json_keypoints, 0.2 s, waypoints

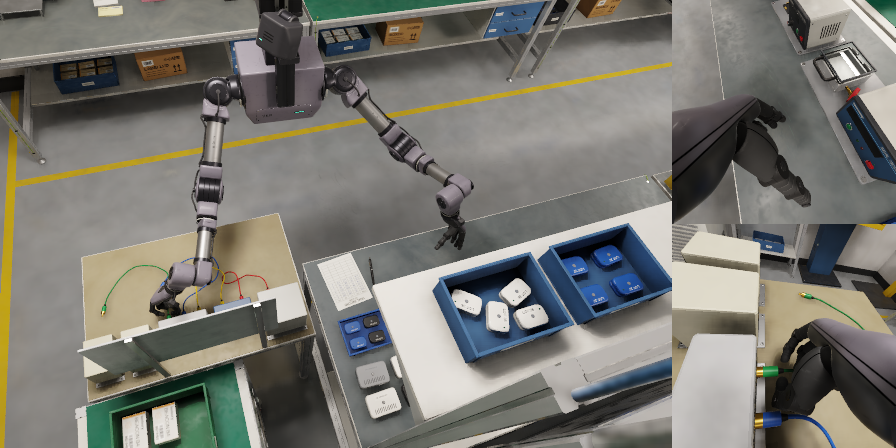R 636 -526 42, 38 7 -92, -36 -91 -22, 11, tips 15 28 109, 22 64 110, 5 44 74, -11 40 66, -27 37 59. L 645 511 183, 43 -35 -83, 9 -90 42, 96, tips 15 12 123, 26 -106 124, 5 -106 125, -16 -106 122, -40 -102 103. Base. Camera 1245 -206 1561, -48 20 -85, 25 96 9
{"right": {"points": [590.8, -534.2, 152.8, 641.6, -511.6, 45.3, 630.6, -539.6, 38.7], "thumb": [15.1, 28.1, 108.9], "index": [22.5, 64.3, 109.8], "middle": [5.0, 43.5, 74.2], "ring": [-11.3, 39.8, 65.6], "little": [-27.0, 37.2, 59.1]}, "left": {"points": [593.1, 552.8, 283.1, 650.1, 458.7, 207.8, 639.3, 563.1, 158.5], "thumb": [15.0, 12.1, 123.1], "index": [25.9, -105.5, 124.4], "middle": [5.0, -106.3, 125.3], "ring": [-16.1, -106.3, 121.7], "little": [-39.7, -102.1, 103.2]}, "base": [0.0, 0.0, 0.000]}

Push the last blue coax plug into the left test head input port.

{"right": {"points": [579.2, -535.4, 179.4, 630.0, -512.6, 72.0, 619.0, -540.8, 65.2], "thumb": [15.0, 27.5, 109.4], "index": [22.4, 65.0, 109.4], "middle": [5.0, 43.5, 73.5], "ring": [-11.7, 40.0, 65.5], "little": [-26.6, 37.1, 58.2]}, "left": {"points": [592.6, 553.0, 283.2, 649.8, 458.7, 208.3, 639.2, 563.0, 158.7], "thumb": [15.0, 11.9, 123.1], "index": [25.9, -105.4, 124.4], "middle": [5.0, -106.2, 125.3], "ring": [-16.1, -106.4, 121.6], "little": [-39.7, -102.0, 103.2]}, "base": [0.0, 0.1, 0.000]}
